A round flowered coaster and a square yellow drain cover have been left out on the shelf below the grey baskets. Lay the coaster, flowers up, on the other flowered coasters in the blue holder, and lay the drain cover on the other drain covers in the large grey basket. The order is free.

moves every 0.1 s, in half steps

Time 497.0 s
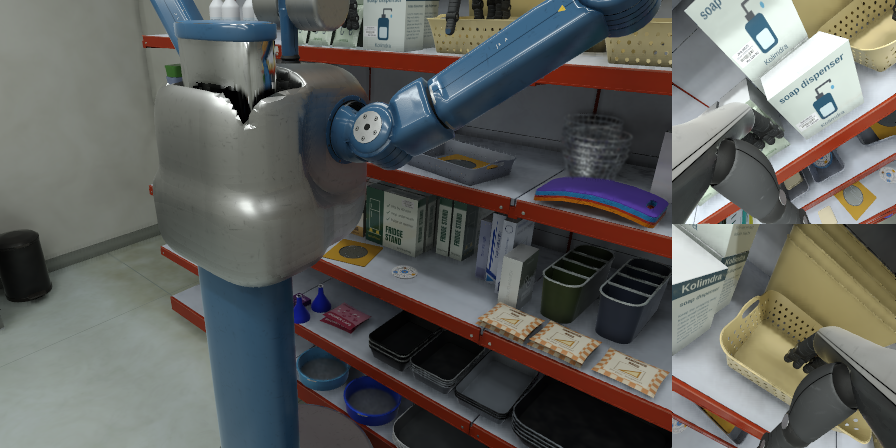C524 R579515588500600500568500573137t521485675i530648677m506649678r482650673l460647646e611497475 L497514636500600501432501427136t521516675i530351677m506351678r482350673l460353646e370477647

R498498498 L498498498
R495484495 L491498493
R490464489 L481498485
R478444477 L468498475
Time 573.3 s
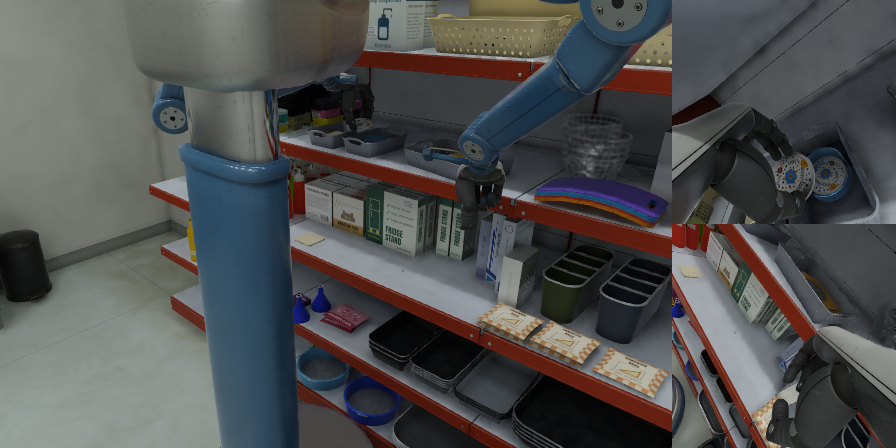C524 R574624531500600500525500597015t524541655i525592656m509562605r486557594l470556585e589496417 L516588667519594529447534422059t521475677i534397678m508392678r485439580l469441572e379570618

hold
L512506500498500500500
L531514501496500501500
L549522502492500501500
L557526503492500501500
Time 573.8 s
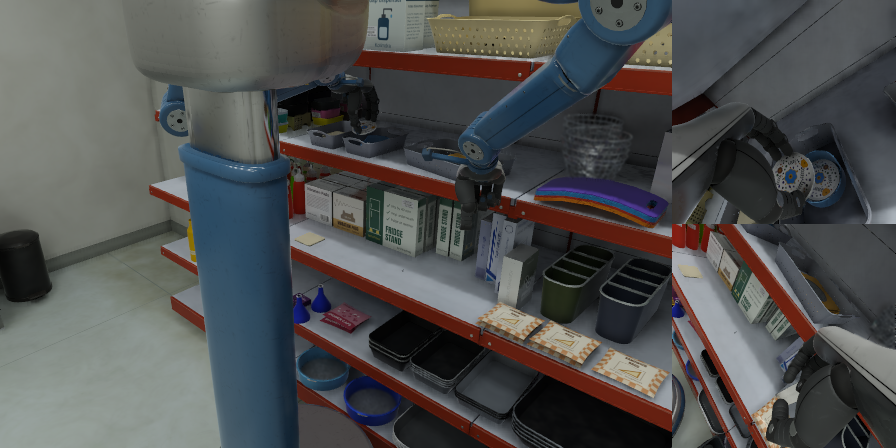C524 R574624531500600500525500597015t524541655i525592656m509562605r486557594l470556585e589496417 L522590667518595526447532421059t521475677i534397678m508392678r485439580l469441572e386572619

L547530503494502501500
L527532502496502501500
L506528501
L496522501
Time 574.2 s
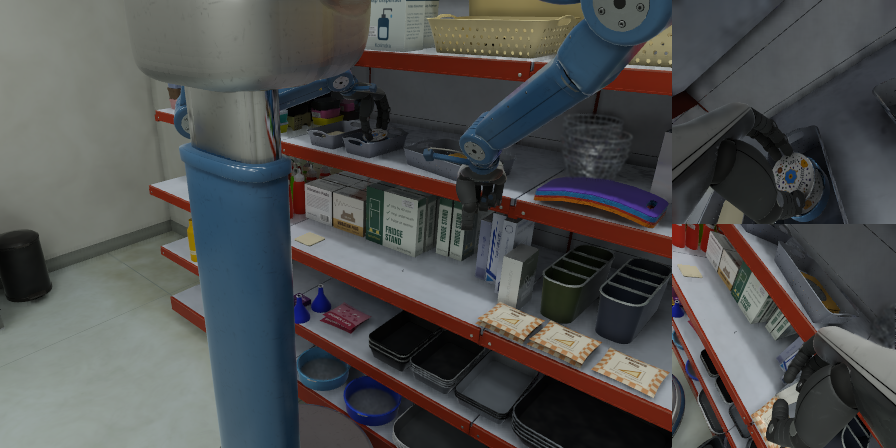C524 R575624531500600500525500597015t524541655i525592656m509562605r486557594l470556585e589495417 L530597668517596523446528420059t521475677i534397678m508392678r485439580l469441572e393575620

L494518501e498502488
L496516501e500502490
L498510500
hold
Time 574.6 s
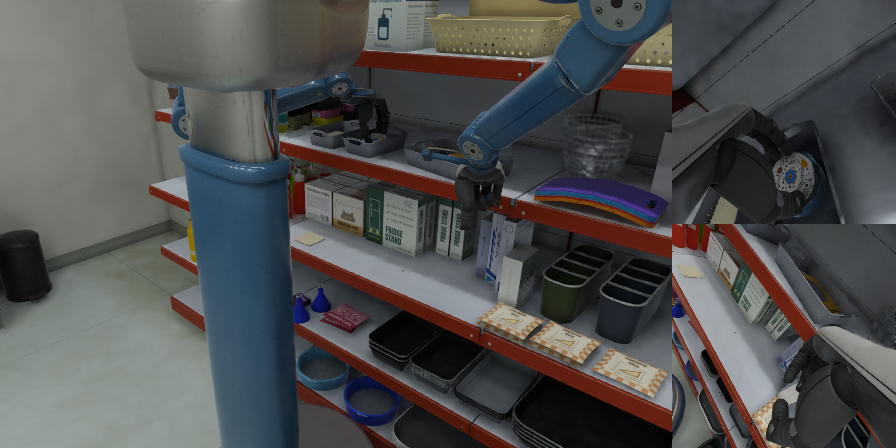C524 R574624531500600500525500597015t524541655i525592656m509562605r486557594l470556585e589496417 L529600668518596523446529421059t521475677i534397678m508392678r485439580l469441572e392575618

L498500500
hold
hold
hold
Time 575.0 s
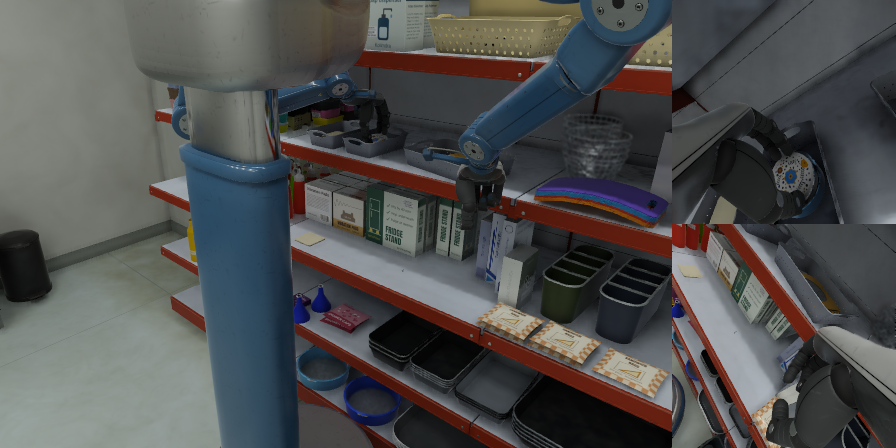C524 R575624531500600500525500597015t524541655i525592656m509562605r486557594l470556585e589496417 L530601668518596523446529421059t521475677i534397678m508392678r485439580l469441572e392575618

hold
L496496499
hold
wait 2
L496500501t501491499i499502500l500500501
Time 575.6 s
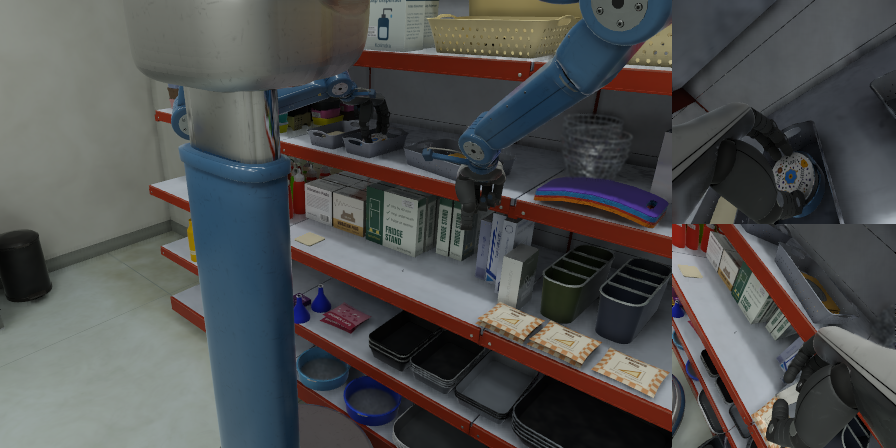C524 R574624531500600500525500597015t524541655i525592656m509562605r486557594l470556585e589496417 L530600668518596523446529421059t521475677i534397678m508392678r485439580l469441572e392575618

Lt500496499i500497500m500502499r500500504l502503503
L498500502t500502500i500492500m500498500r501505508l501501506
L501496504t500504500i500491500m501496500r500502507l501502507
L498484502502498500500t500505500m501496500l500501505
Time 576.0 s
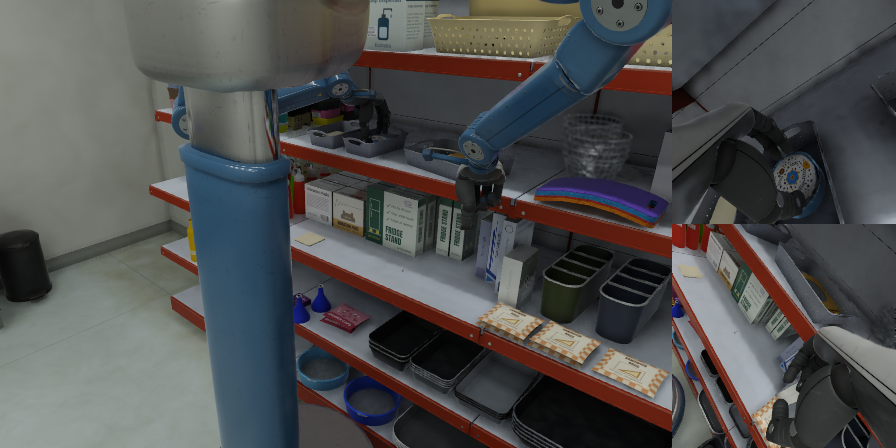C524 R574624531500600500525500597015t524541655i525592656m509562605r486557594l470556585e589496417 L530600668518596523446529421064t522476677i534391678m509390678r486443587l469443578e392575619

L495470495504498499500t500503500r500500503l500501502
L487456482506500497500m500499500r500500503l500500502
L476448467508500497500r500500503l501500502
L461448448508500497500r500500503l501500502e474498466
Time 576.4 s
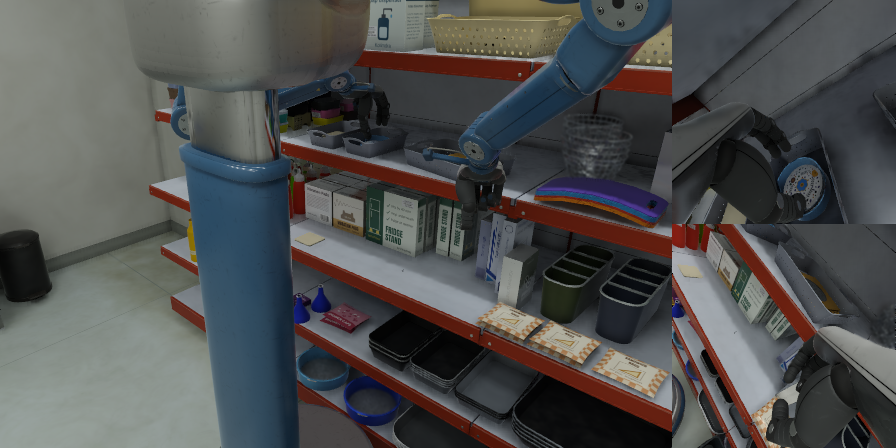C524 R575624531500600500525500597015t524541655i525592656m509562605r486557594l470556585e589495417 L528593665519595526447532421070t521479677i533388678m509387678r486442590l469444581e391575617

L450454431508498497500r500500503l501500502e461496450
L440468418510498496500l500500502e441488439
L437480413511500494500r500501502e426478433
L440490417511500492500l500501501
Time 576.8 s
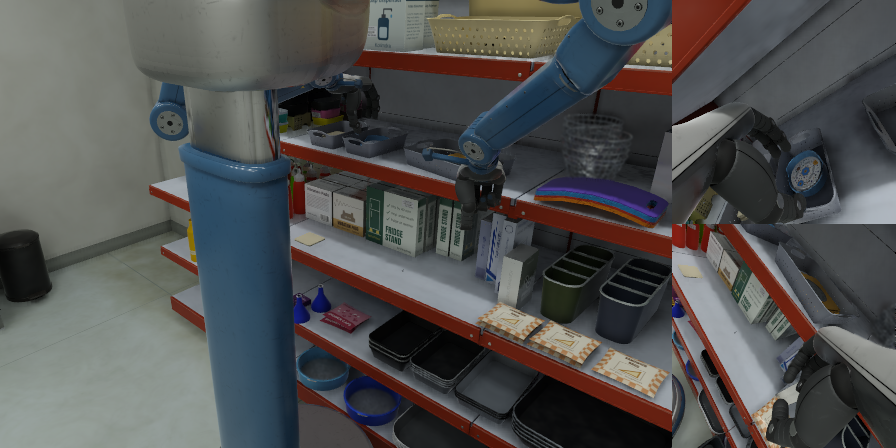C524 R574624531500600500525500597015t524541655i525592656m509562605r486557594l470556585e589495417 L518585650522592533449540423070t521479677i533388678m509387678r486442593l469444584e380572605

L446494428511500492500
L459496444509500494500
L472496462506500497500l501500500
L485498482
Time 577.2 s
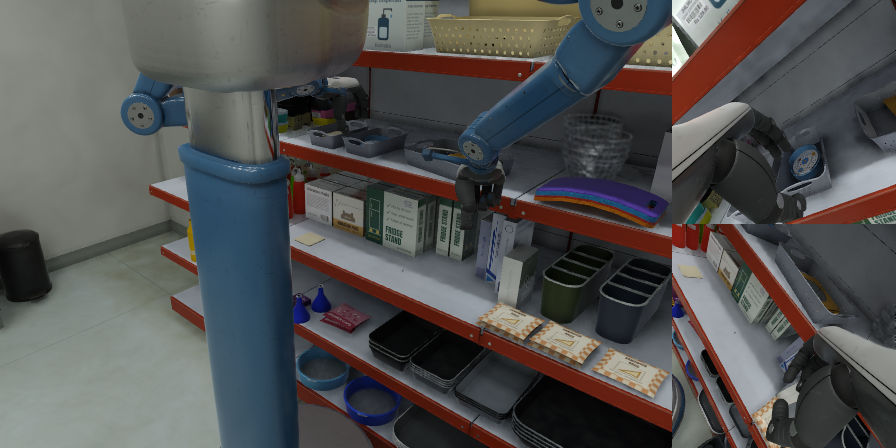C524 R574624531500600500525500597015t524541655i525592656m509562605r486557594l470556585e589496417 L510584638526588539451547426070t521479677i533388678m509387678r486443594l469445584e368567596

L493500495
hold
hold
hold
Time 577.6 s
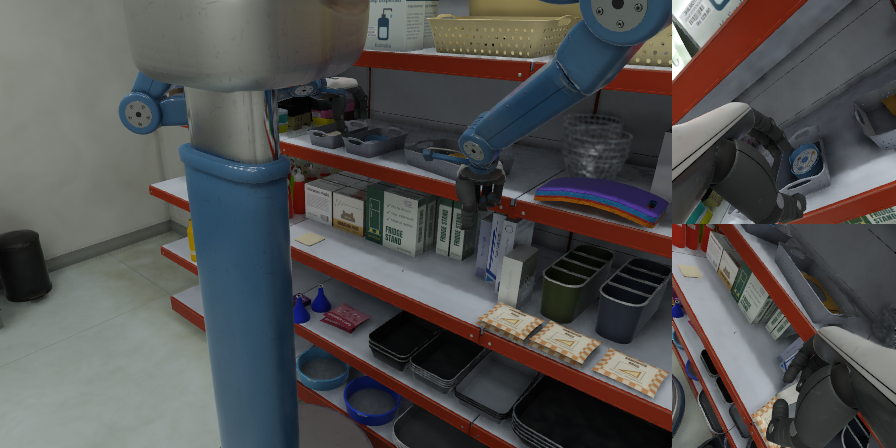C524 R575624531500600500525500597015t524541655i525592656m509562605r486557594l470556585e589496417 L510584638526588539451547426070t521479677i533388678m509387678r486443594l470445584e367566596

hold
hold
hold
hold
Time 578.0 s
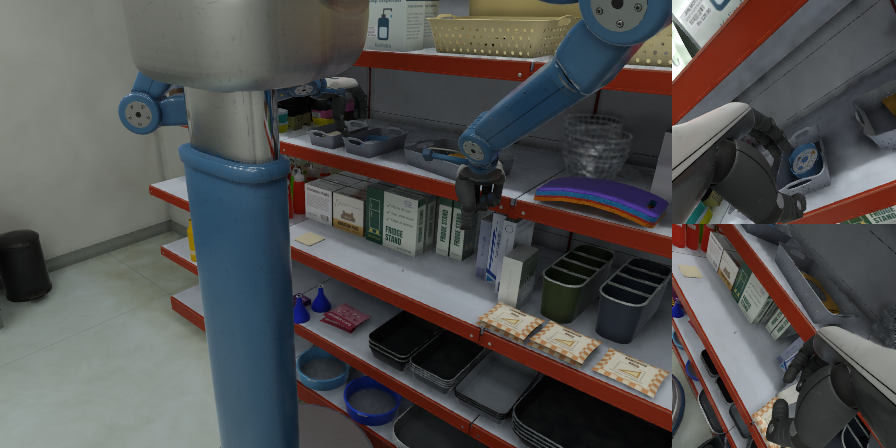C524 R574624531500600500525500597015t524541655i525592656m509562605r486557594l470556585e589496417 L510584638526589539451547426070t521479677i533388678m509387678r486443594l470445584e367566596

hold
hold
hold
hold
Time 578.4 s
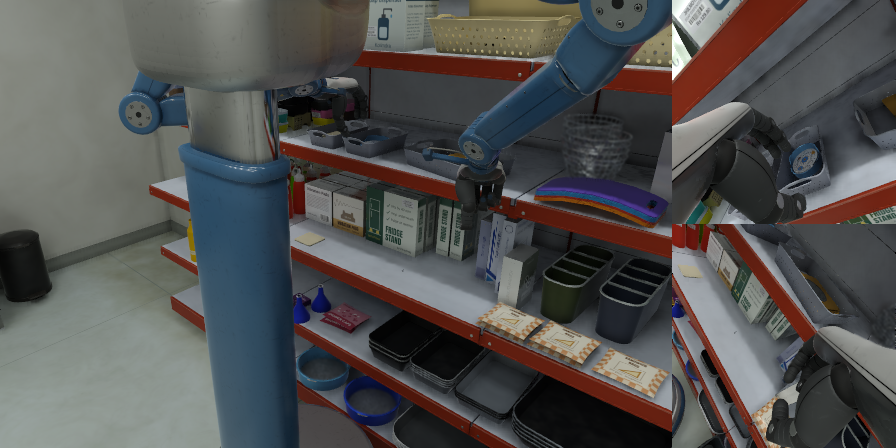C524 R574624531500600500525500597015t524541655i525592656m509562605r486557594l470556585e589496417 L510584638526589539451547426070t521479677i533388678m509387678r486443594l470445584e368566596

hold
hold
hold
hold
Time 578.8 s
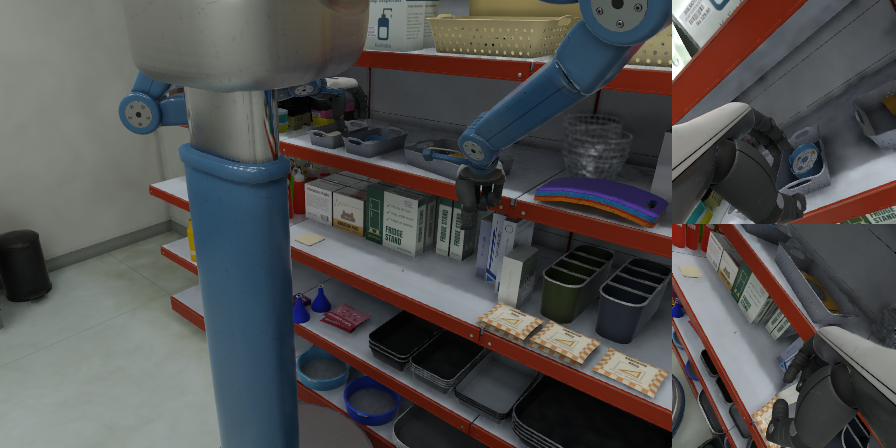C524 R574624531500600500525500597015t524541655i525592656m509562605r486557594l470556585e589496417 L510584638526589539451547426070t521479677i533388678m509387678r486443594l470445584e368566596

done
